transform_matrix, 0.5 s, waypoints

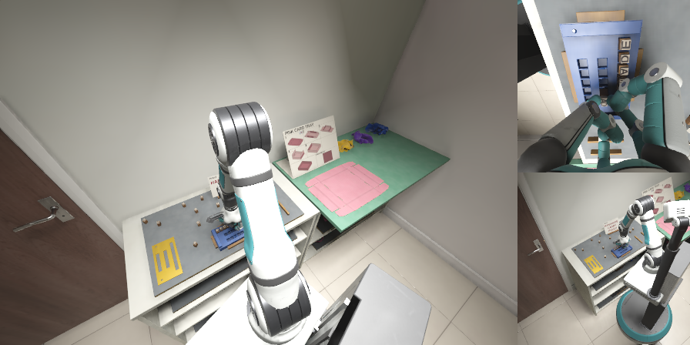R 423 -157 66, -1 -2 -100, 32 -95 2, 28, tips 0 28 100, 25 -8 109, 8 8 146, -16 22 108, -10 -5 146. Base. Camera 0 126 854, 51 -53 -67, -72 -69 0
matrix: 0.947 0.322 -0.007 0.423 0.321 -0.947 -0.021 -0.157 -0.013 0.018 -1.000 0.066; gripper: 0.028; thumb: 0.000 0.028 0.100; index: 0.025 -0.008 0.109; middle: 0.008 0.008 0.146; ring: -0.016 0.022 0.108; little: -0.010 -0.005 0.146
base: 0.000 0.000 0.000

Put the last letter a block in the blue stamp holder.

matrix: 0.947 0.322 -0.005 0.423 0.322 -0.946 -0.022 -0.157 -0.012 0.019 -1.000 0.054; gripper: 0.014; index: 0.026 -0.008 0.109; middle: 0.001 0.002 0.142; ring: -0.016 0.022 0.109; little: -0.003 -0.001 0.141
base: 0.000 0.001 0.000
